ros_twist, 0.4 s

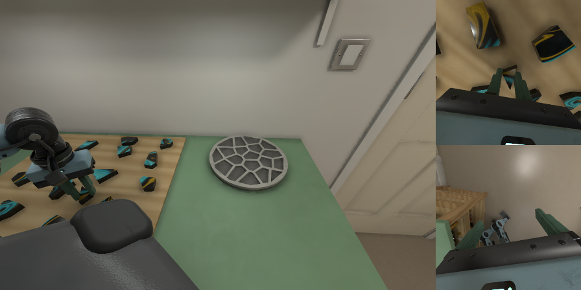R 307 -459 142, 0 0 -100, -50 -87 0, 110. L 184 521 35, 0 -1 -100, -91 41 0, 26. Base. Head 40 38. Camera 205 56 423, 60 51 -61, 64 -77 0

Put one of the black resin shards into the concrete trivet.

right_twist: {linear: {x: 0.000, y: 0.000, z: 0.000}, angular: {x: 0.00, y: 0.00, z: 0.00}}
right_gripper: {position: 0.110}
left_twist: {linear: {x: 0.014, y: -0.010, z: 0.066}, angular: {x: 0.00, y: 0.00, z: 0.07}}
left_gripper: {position: 0.016}
cmd_vel: {linear: {x: 0.000, y: 0.000}, angular: {z: 0.000}}
head: {pan: 0.00, tilt: 0.00}
